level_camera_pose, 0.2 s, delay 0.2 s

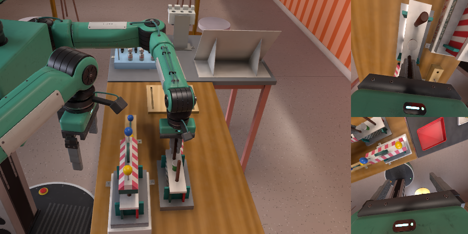R -174 532 523, 0 100 0, -8 0 -100, 110. L 49 758 750, 0 100 1, -99 0 -11, 10. Base. Camera 890, 4 63 77, 100 -7 0
R456633381500600500492500400110 L512689437500600501401500489010 B500500500

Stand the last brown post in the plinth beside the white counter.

R457633381500600500492500400110 L512692437499600500401499489000
